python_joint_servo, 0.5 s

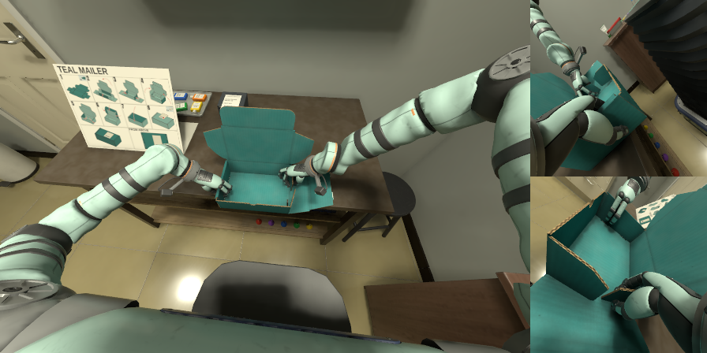R joints 108 35 -134 101 5 -5 105, 451 -53 17, -4 -7 -100, 40 91 -8, 15, tips 15 46 100, 21 53 104, 4 94 104. L joints 23 55 -28 110 111 -79 -31, 385 197 27, 0 -8 -100, -5 100 -8, 4, tips 15 -40 103, 18 -56 104, 4 -58 103. Torso joints 246. Base. Head 6 50. Camera 127 11 559, 54 6 -84, 10 -99 -1
right.servo_j([1.890, 0.609, -2.338, 1.764, 0.095, -0.082, 1.833])
right.gripper.move(0.015)
right.move_thumb(0.015, 0.046, 0.100)
right.move_index(0.021, 0.053, 0.104)
right.move_middle(0.004, 0.094, 0.104)
left.servo_j([0.410, 0.957, -0.484, 1.925, 1.930, -1.374, -0.542])
left.gripper.move(0.004)
left.move_thumb(0.015, -0.040, 0.103)
left.move_index(0.018, -0.056, 0.104)
left.move_middle(0.004, -0.058, 0.103)
torso.move(0.246)
base.move(0.000, 0.000, 0.000)
head.move(0.102, 0.875)

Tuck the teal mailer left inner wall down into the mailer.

right.servo_j([1.901, 0.558, -2.376, 1.729, 0.110, -0.044, 1.841])
right.gripper.move(0.000)
right.move_thumb(0.023, 0.066, 0.085)
right.move_index(0.017, 0.035, 0.096)
right.move_middle(0.004, 0.089, 0.106)
left.servo_j([0.550, 0.960, -0.634, 1.966, 1.773, -1.472, -0.296])
left.gripper.move(0.000)
left.move_thumb(0.015, -0.068, 0.085)
left.move_index(0.017, -0.041, 0.098)
left.move_middle(0.004, -0.053, 0.101)
